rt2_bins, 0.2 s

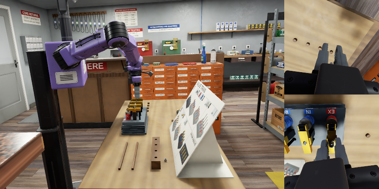R 424 -110 165, 0 -1 -100, 10 100 -1, 17. L 434 183 196, 0 0 -100, 7 100 0, 17. Base. Camera 231 -1293 474, 18 95 -25, 98 -20 -5

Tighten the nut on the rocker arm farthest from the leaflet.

0 128 128 128 128 128 208 208 128 128 128 128 128 128 209 128 128 128
